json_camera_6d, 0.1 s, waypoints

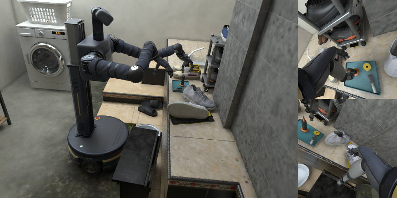R 95 -172 1541, -6 85 53, 99 12 -9, 96, tips 15 -12 123, 21 106 124, 4 106 125, -13 107 122, -28 104 102. L 306 -227 1791, -6 85 52, -91 16 -37, 54, tips 15 -12 124, 24 -81 125, 7 -81 126, -10 -40 66, -22 -39 59. Base. Camera 1564, 6 -85 -53
{"right": {"position": [0.095, -0.172, 1.541], "rotation": [0.136, -0.515, 0.846, 0.989, 0.121, -0.085], "gripper": 0.096, "thumb": [0.015, -0.012, 0.123], "index": [0.021, 0.106, 0.124], "middle": [0.004, 0.106, 0.125], "ring": [-0.013, 0.107, 0.122], "little": [-0.028, 0.104, 0.102]}, "left": {"position": [0.306, -0.227, 1.791], "rotation": [0.400, 0.499, -0.769, -0.915, 0.163, -0.370], "gripper": 0.054, "thumb": [0.015, -0.012, 0.124], "index": [0.024, -0.081, 0.125], "middle": [0.007, -0.081, 0.126], "ring": [-0.010, -0.040, 0.066], "little": [-0.022, -0.039, 0.059]}, "base": [0.000, 0.000, 0.000]}

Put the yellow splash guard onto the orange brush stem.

{"right": {"position": [0.095, -0.173, 1.541], "rotation": [0.136, -0.516, 0.846, 0.989, 0.121, -0.085], "gripper": 0.096, "thumb": [0.015, -0.012, 0.123], "index": [0.021, 0.106, 0.124], "middle": [0.004, 0.106, 0.125], "ring": [-0.013, 0.107, 0.122], "little": [-0.028, 0.104, 0.102]}, "left": {"position": [0.313, -0.214, 1.777], "rotation": [0.739, 0.396, -0.545, -0.671, 0.356, -0.650], "gripper": 0.054, "thumb": [0.015, -0.013, 0.124], "index": [0.024, -0.081, 0.126], "middle": [0.007, -0.081, 0.125], "ring": [-0.010, -0.040, 0.065], "little": [-0.022, -0.040, 0.058]}, "base": [0.000, 0.000, 0.001]}
